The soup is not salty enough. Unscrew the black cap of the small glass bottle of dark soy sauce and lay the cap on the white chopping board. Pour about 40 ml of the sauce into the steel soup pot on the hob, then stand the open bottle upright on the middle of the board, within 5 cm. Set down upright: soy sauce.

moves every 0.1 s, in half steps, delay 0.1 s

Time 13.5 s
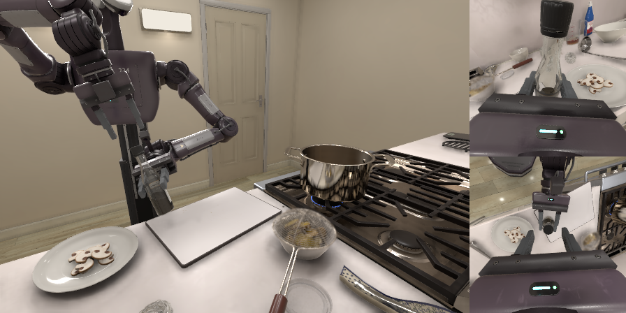C519 R433531391526596513589471536056e346460417 L447566381524516404407532482045e484553501

hold
hold
hold
R495498503
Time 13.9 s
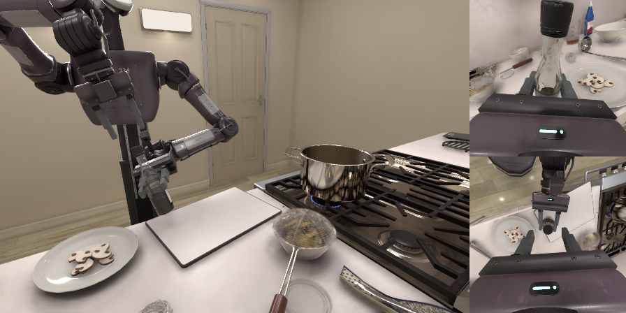C519 R434531391526596513589471536056e346460417 L448566381524516404407532482045e484553501

R493496505
hold
hold
R496500502500500500488
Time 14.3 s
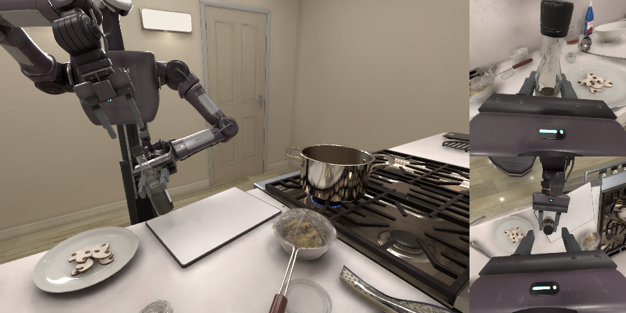C519 R433531391526596513589471536056e345460417 L447566381524516404407532482045e484553501

R499506502
R502514501
R506526500
R511538499498500499500
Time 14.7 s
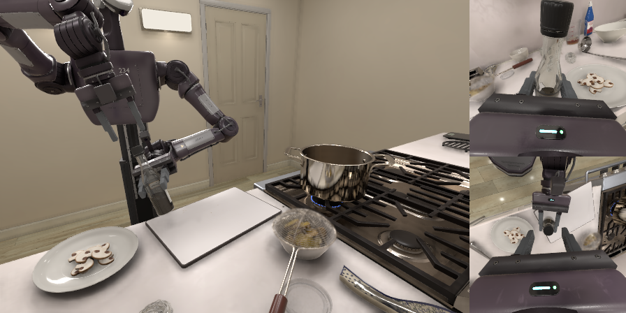C519 R434533391526596513589471536049e346460417 L447566381524516404407532482045e484553501

R511540499
R510534501e516534488
R506524500
R502514501
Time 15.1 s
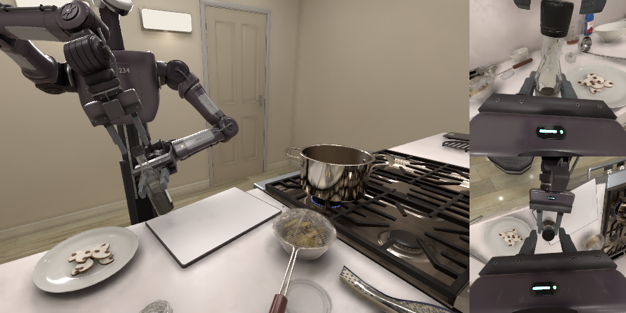C519 R437542390526596513589471536044e349467414 L448566381524516404407532482045e484552501

R499504502
hold
hold
R497498503500500500460
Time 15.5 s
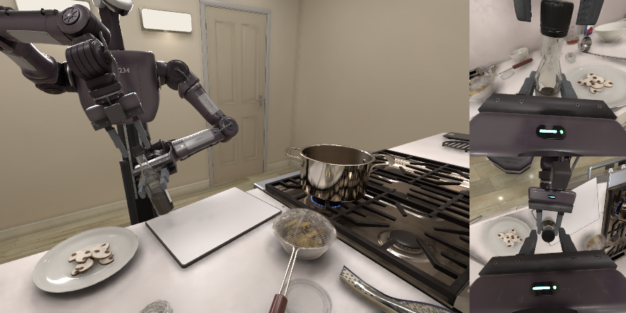C519 R437543390526596512589471536044e349468414 L447566381524516404407532482045e484552501

R497498503500500500460
R496498502500500500460
hold
R496498502501500498468
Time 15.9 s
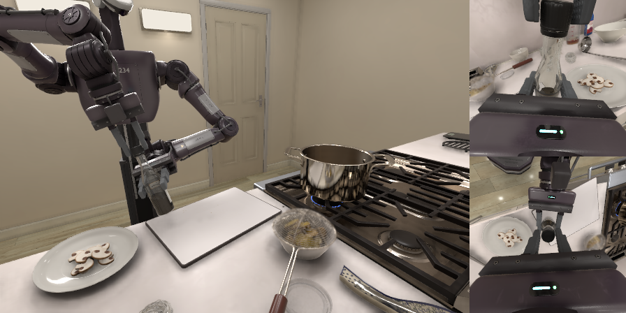C519 R437543390526596513589471536026e350468414 L447566381524516404407532482045e484552501

hold
hold
L497496503499500502500
hold
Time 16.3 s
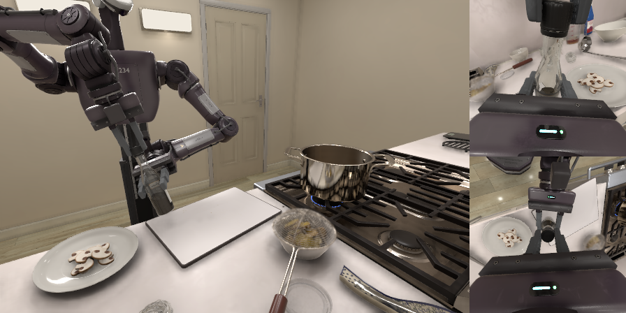C519 R437543390526596513588471536026e349468414 L447566381524516404407533482045e484552501

hold
hold
R496500502
hold
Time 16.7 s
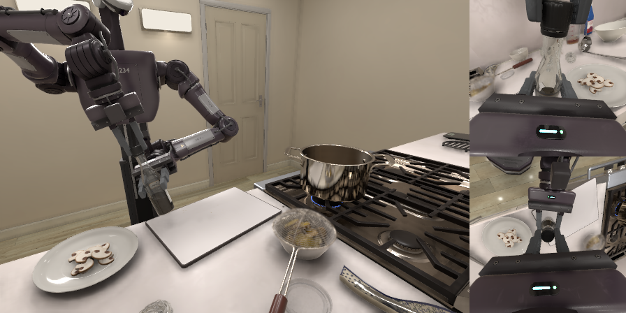C519 R437543390526596513588471536026e349468414 L447566381524516404407533482045e484552501

hold
R496500502492480501500
R495500503483458504500
R495500503476434506500
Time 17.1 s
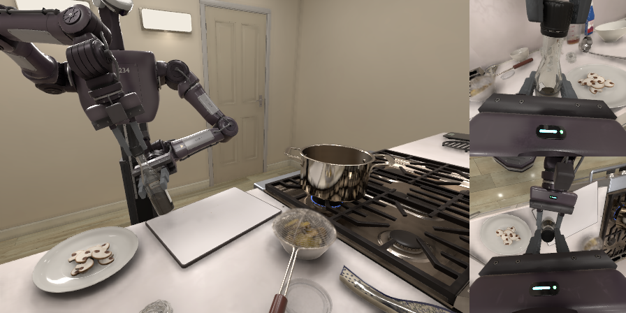C519 R437543390523597511582474551026e351466415 L447566381525516404407532481045e484553501

R496498502471416506500
R496498502465406506500e532460539 L499496502
R496498502462400507500
R496498502464398508500
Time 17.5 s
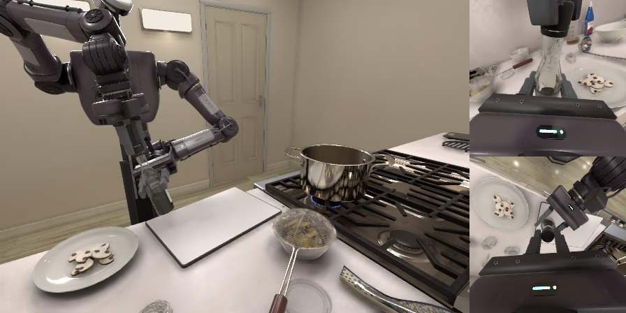C519 R437543390515599501538493592026e356460421 L448566381524516404407532482045e484553501

R494498500464400508500e512464535
R494500500465400506500
R496498502464398508500e493476517
R497498500464398508500e485484505
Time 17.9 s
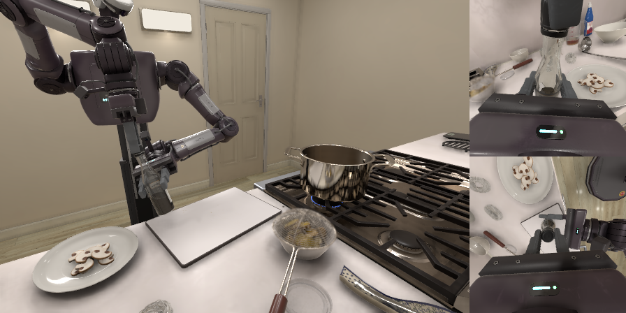C519 R437543390515598484462520590026e358451429 L448566381524515404407532482045e485553501

R499498502464398508500
R497498503464398508500e476484503
R497498503464398508500
R497498503465400506500e464498487
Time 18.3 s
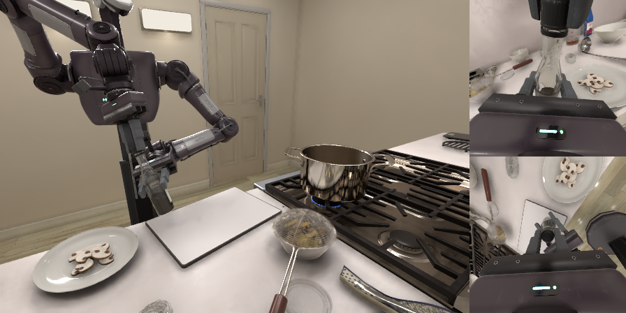C519 R437542389527593473411534529026e353446431 L447566381524515404407533482045e484553501

R497498503464398508500e456510472
R497500503464398508500e452518463
R497500503464398508500e452524463
R498500506464398508500e457526467
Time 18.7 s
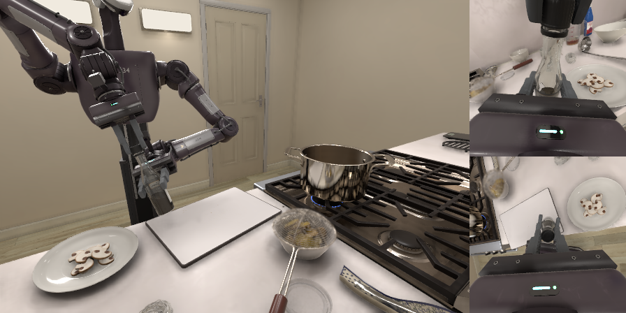C519 R438542389544586476423523441026e341448425 L447566381524515404407533482045e484553501

R498498506464398508500e463528470
R498498506464398508500e468532469
R496500505464398508500e479528476
R496500505464398508500e493522483
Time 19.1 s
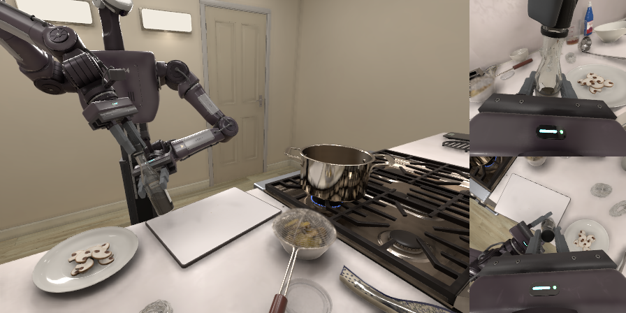C519 R438542390553584490488496401026e334453419 L447566381524516404407533482045e484553501

R496500505466400508500e503520487
R496500505469410508500
R495498503473424506500e518510495
R495494503480448504500
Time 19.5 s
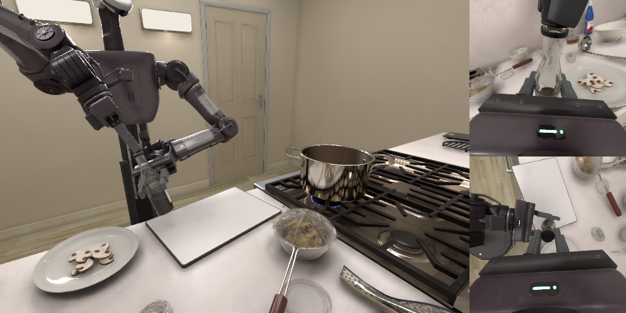C519 R438542390549587505554474420026e336454418 L447566381524516404407533482045e484553501

R493492502489468504500
R493492502494484500500
hold
hold
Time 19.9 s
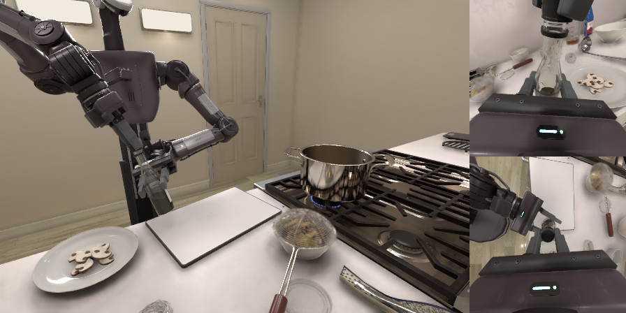C519 R437541391548587508565471430026e336454419 L447566381524516404407533482045e485553501

hold
R493492502
R490482502
R487474502
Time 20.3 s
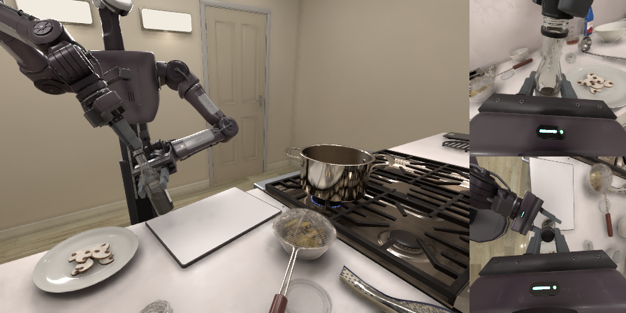C519 R437539391548587508565471430026e335453419 L447566381524516404407533482045e484553501

R487472502 L500498503
R490476505 L506496505
R493484505502502501500 L519492509500498500500
R500500503503506503500 L543484514501496498500
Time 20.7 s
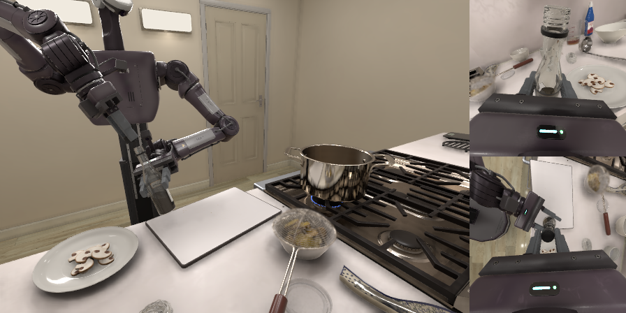C519 R435535391547588508565471430026e333451421 L450565382525516404407532481045e486551502

R509520502503512505500 L564478519501494498500
R519546503508522509500 L579472522500494500500
R526564504509532514500 L589466525499492502500
R526574504511536515500 L592464525498490506500
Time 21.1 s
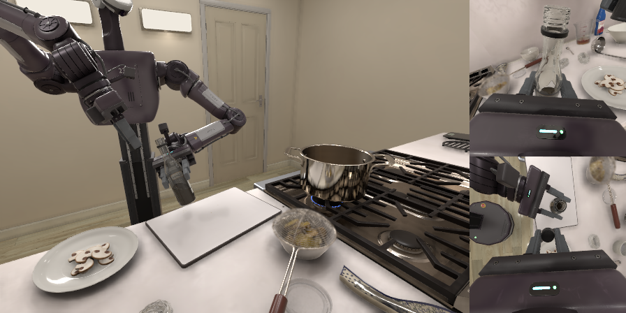C519 R439544391542591506554480418026e341455419 L467559386529516406408532477045e496541510

R526576504511540515500 L591462524496490510500
R524578503511540515500 L588460521495490514500
R521578503510540516500 L588462521493488520500
R521580503508540515500 L585464522492488525500
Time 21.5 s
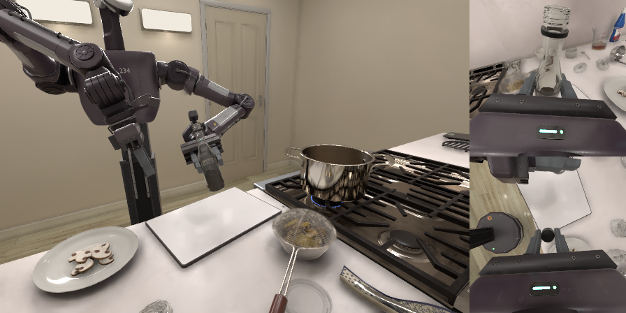C519 R445562391531595503529493404026e355466417 L488552391535517408407520468045e504526520

R521580503505538512500e561576498 L583464520489488528500
R519578503504534511500e552586498 L581466520488488529500
R514576505503530508500e547582504 L578470518486488531500
R510568504502522507500e540574509 L576472516485486532500
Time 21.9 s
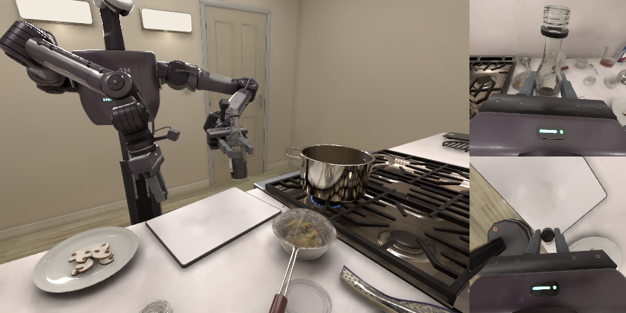C519 R450580392523597499503499400026e367483417 L507545395540517410409496459045e508510527

R506558502502512504500e532564509 L573474517484486534500
R503546503499506502500e522554509 L573478517485488535500
R500534503e515542508 L572480515482488535500
R497522503500500500500 L570482514482488535500
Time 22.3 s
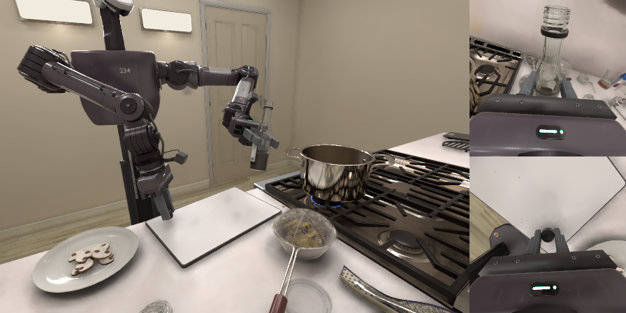C519 R452591392521598498496499400026e371494418 L524540398544517412418467453045e508499530

R496514502500500500529 L569484515482488535500
L570486514482488535500
L570490514482488535500
L569492513481488534500
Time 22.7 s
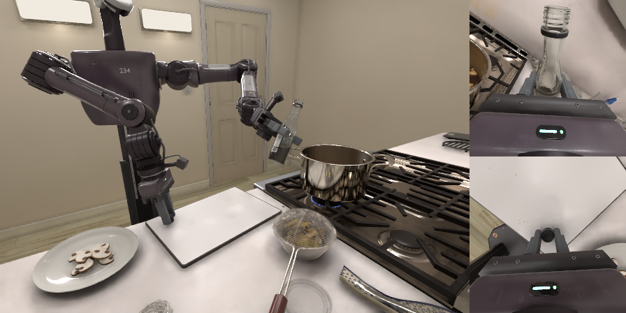C519 R452593392521598498496499400026e371495418 L538538400547517413433443453045e507494531

L569494513481488534500
L562496512482488529500
L552496511486490525500
L535498509490494518500
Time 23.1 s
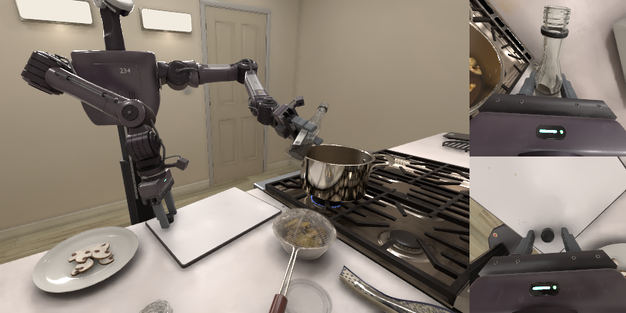C519 R452593392520598498496499400055e371495418 L555538403551517415455422457045e507494531

L519496506494496510500
L506496505496498505500
hold
L496498502500500500500
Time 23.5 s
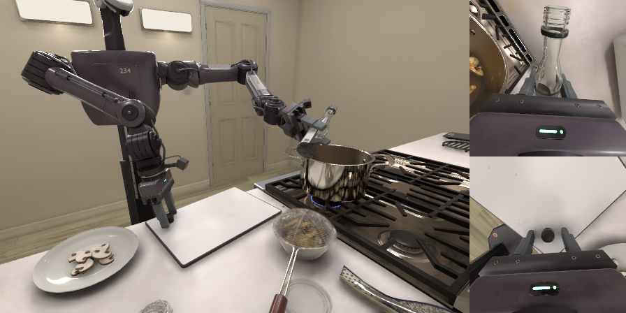C519 R452593392521598498496499400055e371495418 L558538403551517416460418459045e507495531

L496498502
R496496502 L497496503499500502500
R493486502 L497494503496500505500
R486472504 L496494502491500508500
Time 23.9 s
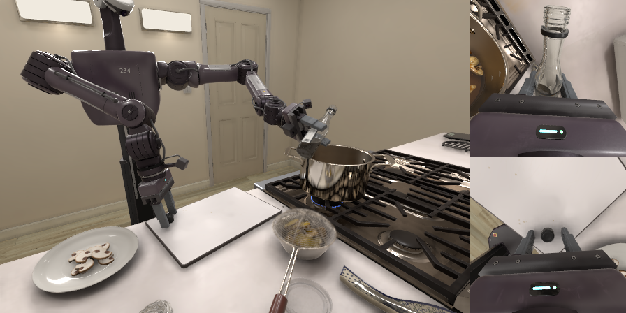C519 R452593392520598498496499400055e371495418 L558538403551517416461417460045e507495531

R470454503 L493494502484500515500
R454440504 L493496502480500520500
R437440505 L493494502477500523500
R425448506 L494492500475500526500
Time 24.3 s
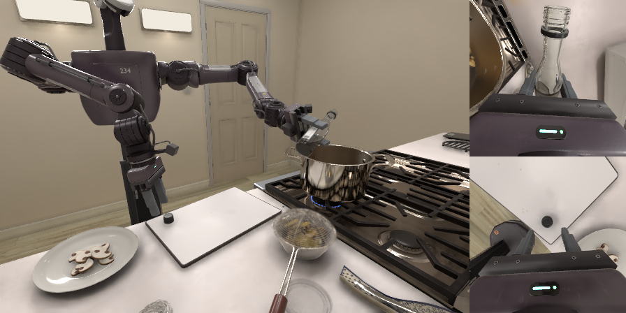C519 R442581392521598498496499400055e359485412 L557537403549512413474407473045e508496531

R420456507 L496492502473500524500
R418462508 L497494503476500521500
R417468507 L497494503480500520500
R417472507 L497494503483500517500
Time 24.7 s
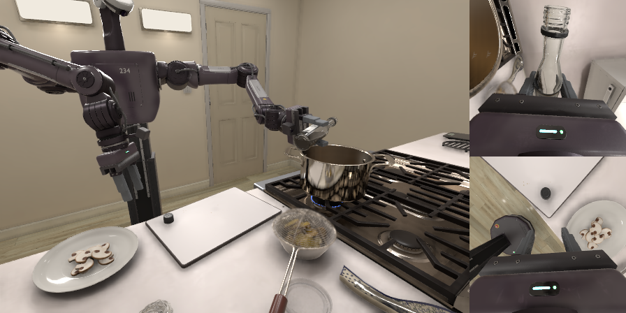C519 R425572393521598498496498400055e340477408 L557537403547504412491401491045e508498530

R421478508 L497494503484500515500
R431482506 L496496502485500514500
R451488505 L496496502487500512500
R470494503 L497496503489500512500
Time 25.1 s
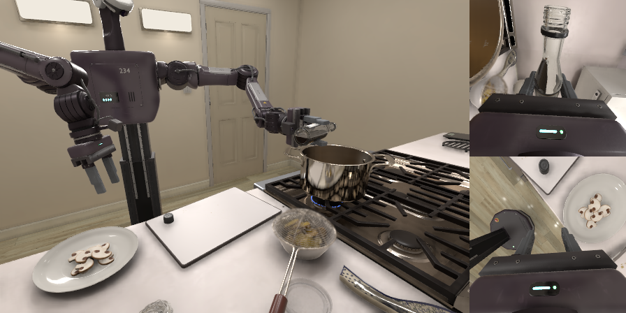C519 R410568394521598498496499400055e326474408 L557536403547499412502400502045e508501530

R486498504 L499496502491500511500
L499494502491500508500
L497494503492500506500
R497498500 L496496502495500506500
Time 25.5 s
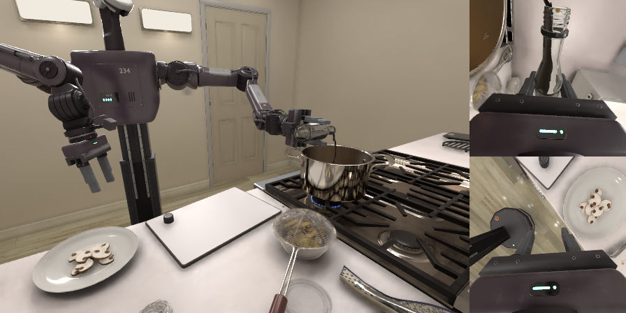C519 R409568395521598498496499400055e325474408 L557536403547496412509401509045e508502529

L496496502
hold
hold
hold
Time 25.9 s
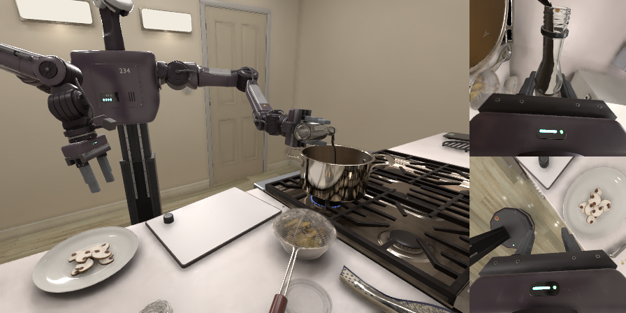C519 R409568394521598498496499400055e325474408 L557536403547496412510401510045e508502529

hold
hold
hold
hold
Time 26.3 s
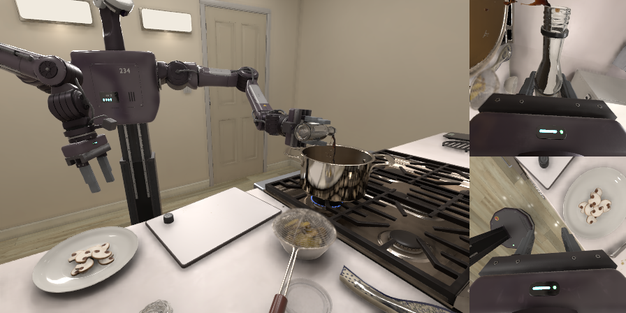C519 R409568394520598498496499400055e325474408 L557536403547496412510401510045e508502529

hold
hold
hold
hold
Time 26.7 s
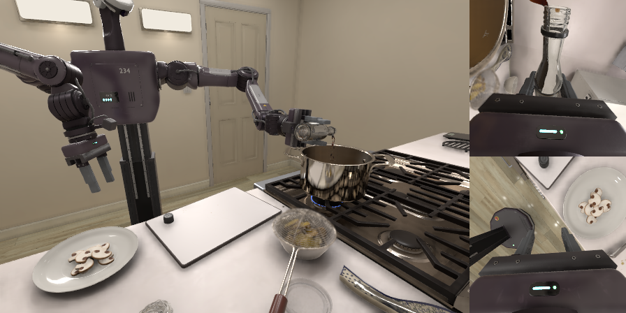C519 R409568394521598498496499400055e325474408 L557536403547496412510401510045e508502529

hold
hold
hold
hold
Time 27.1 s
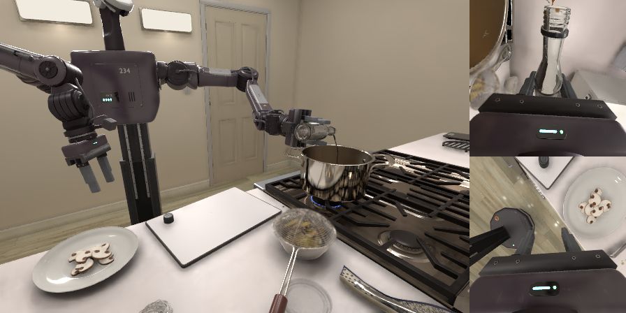C519 R409568394521598498496499400055e325474408 L557536403547496412510401510045e508502529

hold
hold
hold
hold
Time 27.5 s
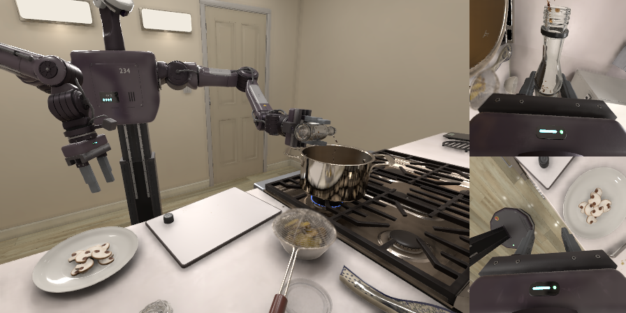C519 R409568394521598498496499400055e325474408 L557536403547496412510401510045e508502529

L496498502504500495500
L496498502508500491500
L497496503512500486500
L497498503516500482500
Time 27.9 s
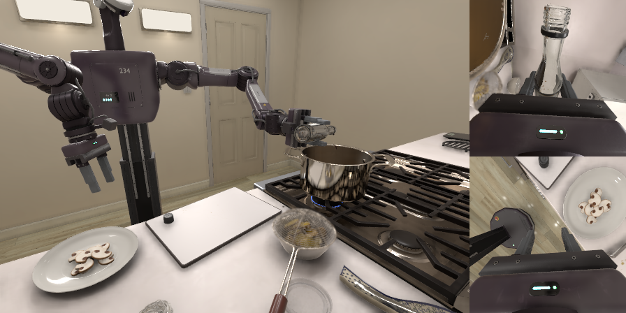C519 R409568394520598498496499400055e325474408 L557536403547498412506400505045e508502529

L496498502521500479500
L496498502521500479500
L497498503520500480500
L497500503520500480500
